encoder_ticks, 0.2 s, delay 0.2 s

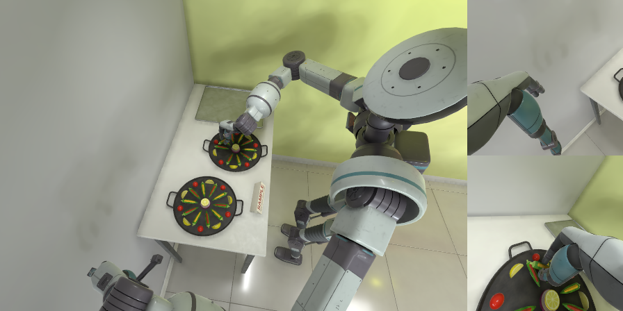R joints 92 41 -97 118 36 -94 122, 649 -111 939, 10 10 -99, 78 -62 2, 3, tips 22 42 153, 24 75 155, 8 54 86. L joints 35 65 11 95 65 -84 0, 639 659 1151, 0 0 -100, -100 0 0, 119, tips 21 13 152, 30 -130 154, 6 -130 154. Torso joints 524. Base. Camera 333 611 1925, 19 -54 -82, -93 -37 3
3099,2513,940,3393,2459,982,3440,3,22,42,153,24,75,155,8,54,86,2449,2786,2172,3131,2789,1093,2049,119,21,13,152,30,-130,154,6,-130,154,524,0,0,2048

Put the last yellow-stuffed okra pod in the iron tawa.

3074,2422,946,3358,2474,897,3527,0,22,46,152,25,71,154,9,54,87,2448,2785,2174,3133,2790,1093,2049,119,21,13,152,30,-130,154,6,-130,154,523,0,0,2048
